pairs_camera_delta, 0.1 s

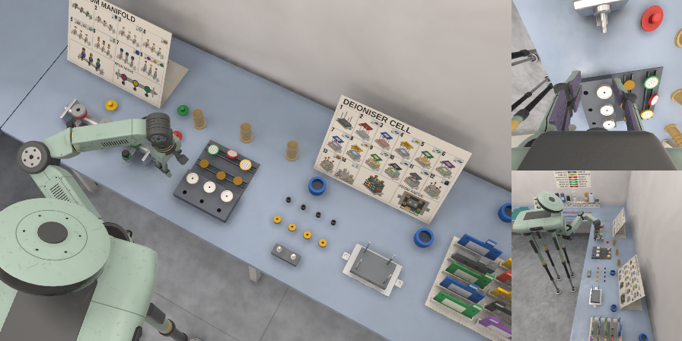R -271 -22 1821, 2 40 92, 62 -72 30, 52. Base. Camera 1771, -2 -40 -92

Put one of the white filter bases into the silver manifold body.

position x=+38 y=+17 z=+7 rotation rx=+0.4 ry=+8.1 rz=+18.8 | base forward=+0 left=+0 turn_left=+0.0
